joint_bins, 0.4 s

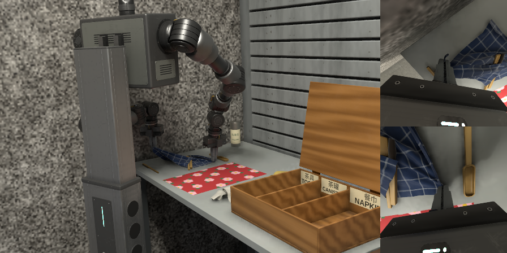R joints 60 5 -107 57 -50 -12 70, 515 -67 22, 5 13 -99, 94 -35 0, 2. L joints -4 6 -18 108 7 -97 32, 387 209 79, 10 4 -99, 35 -94 0, 3. Torso joints 945. Base. Camera -1256 -1229 639, 79 58 -21, 58 -81 -6

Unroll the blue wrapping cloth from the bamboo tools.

127 132 131 130 128 126 132 1 131 127 127 125 127 128 127 13 128 128 128 128
